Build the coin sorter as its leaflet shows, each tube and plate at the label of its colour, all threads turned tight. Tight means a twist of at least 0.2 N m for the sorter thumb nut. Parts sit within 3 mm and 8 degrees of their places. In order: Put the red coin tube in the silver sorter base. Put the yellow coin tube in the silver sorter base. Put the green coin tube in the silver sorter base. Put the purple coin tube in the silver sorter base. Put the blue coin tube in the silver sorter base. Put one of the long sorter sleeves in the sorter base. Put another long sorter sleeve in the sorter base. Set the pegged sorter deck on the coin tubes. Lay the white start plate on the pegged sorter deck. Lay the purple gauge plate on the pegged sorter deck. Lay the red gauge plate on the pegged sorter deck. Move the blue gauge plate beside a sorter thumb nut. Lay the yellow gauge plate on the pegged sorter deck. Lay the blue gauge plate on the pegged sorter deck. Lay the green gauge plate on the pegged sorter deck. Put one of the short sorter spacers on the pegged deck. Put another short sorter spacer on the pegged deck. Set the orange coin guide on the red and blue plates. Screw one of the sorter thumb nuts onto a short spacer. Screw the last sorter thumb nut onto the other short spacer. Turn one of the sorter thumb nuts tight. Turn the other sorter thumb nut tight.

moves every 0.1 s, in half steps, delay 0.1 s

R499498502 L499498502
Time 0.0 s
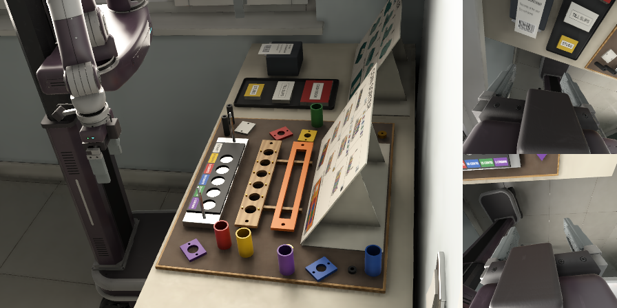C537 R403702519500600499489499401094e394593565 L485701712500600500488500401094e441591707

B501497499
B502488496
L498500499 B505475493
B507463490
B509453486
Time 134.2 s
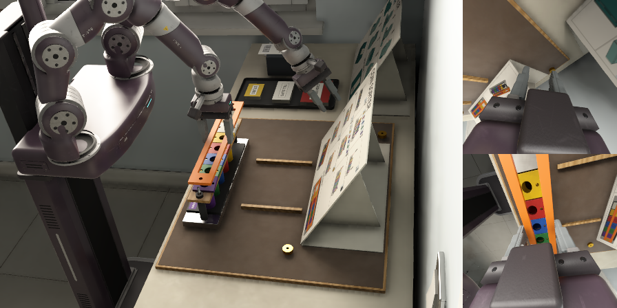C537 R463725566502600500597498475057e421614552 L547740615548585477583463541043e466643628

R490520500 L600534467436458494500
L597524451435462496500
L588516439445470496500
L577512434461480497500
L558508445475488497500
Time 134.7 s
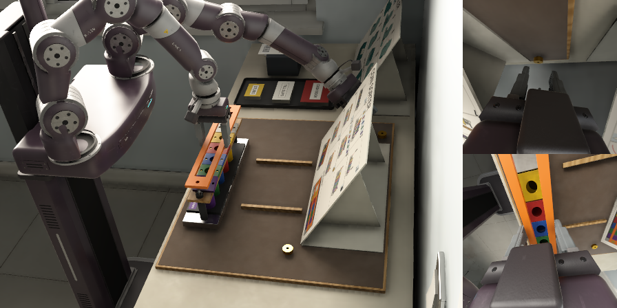C537 R462728566501600500597499475057e421615552 L573748604561565455563495578043e477673630

L533508462
L515504481
L506500492
hold
hold
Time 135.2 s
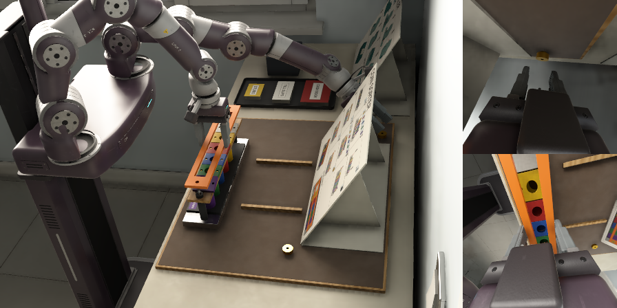C537 R462728566501600500597499475057e421615552 L580750597563562453560500580043e480685627

hold
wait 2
L495496497
hold
L494496498
hold
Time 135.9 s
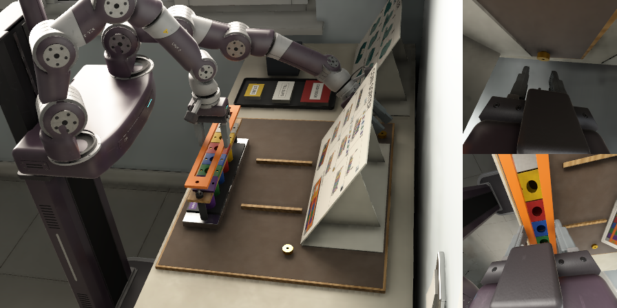C537 R462728566501600500597499475057e421615552 L580750597563561453560500580043e480686627

hold
hold
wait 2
R497506501 L497512501
R497512501 L497528501
R497514501 L497534501
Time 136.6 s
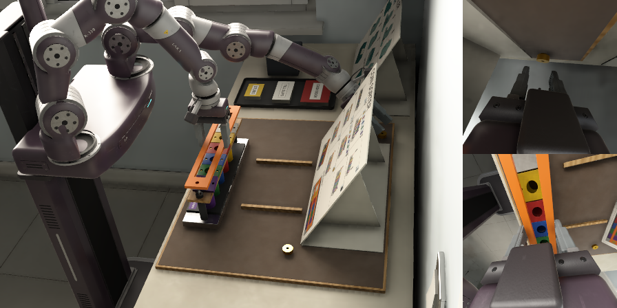C537 R461729567501600500597499475057e421616553 L580752597563561453560500580043e480686627

R497514501 L497528501
R497516498 L496514499
R497518498500500500500 L496502499
R498518499
R498516499
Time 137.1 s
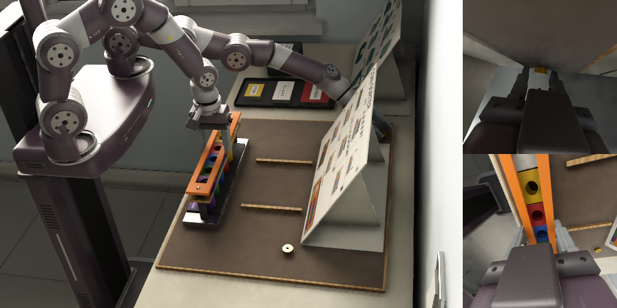C537 R461734567501600500597499475057e424618554 L580757597563561453560500580043e479694627

hold
L497498498500500500474
hold
hold
hold
